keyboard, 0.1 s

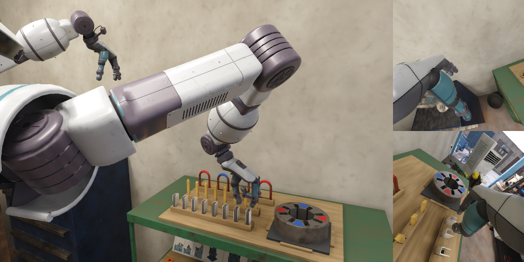R 171 459 903, 0 100 -1, 83 -1 -55, 17, tips 21 32 153, 23 83 155, 8 55 93. L -414 -10 1265, 0 100 0, -30 0 -95, 119, tips 21 14 152, 30 -130 154, 6 -130 154. Base. Camera 582, -1 20 98, 100 3 0

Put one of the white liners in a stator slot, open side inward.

-
